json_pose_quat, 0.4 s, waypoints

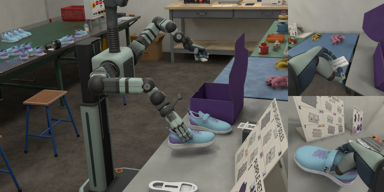R 583 -493 91, 47 21 -86, 48 -88 5, 56, tips 13 6 104, 18 77 106, 3 73 105, -11 74 102. L 502 259 212, 42 -41 -81, -71 -71 -1, 18, tips 13 -16 90, 14 -58 91, 5 -37 56, -8 -35 50. Base. Camera 971 -2015 843, -33 88 -34, 94 33 -6
{"right": {"position": [0.583, -0.493, 0.091], "rotation": [0.042, -0.932, -0.244, -0.265], "gripper": 0.056, "thumb": [0.013, 0.006, 0.104], "index": [0.018, 0.077, 0.106], "middle": [0.003, 0.073, 0.105], "ring": [-0.011, 0.074, 0.102]}, "left": {"position": [0.502, 0.259, 0.212], "rotation": [0.116, 0.878, -0.365, 0.287], "gripper": 0.018, "thumb": [0.013, -0.016, 0.090], "index": [0.014, -0.058, 0.091], "middle": [0.005, -0.037, 0.056], "ring": [-0.008, -0.035, 0.050]}, "base": [0.000, 0.000, 0.000]}

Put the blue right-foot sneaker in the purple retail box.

{"right": {"position": [0.594, -0.444, 0.197], "rotation": [0.079, -0.891, -0.366, -0.257], "gripper": 0.042, "thumb": [0.014, 0.039, 0.098], "index": [0.017, 0.057, 0.105], "middle": [0.003, 0.061, 0.103], "ring": [-0.011, 0.069, 0.102]}, "left": {"gripper": 0.017, "thumb": [0.012, -0.017, 0.089], "index": [0.014, -0.056, 0.091]}}
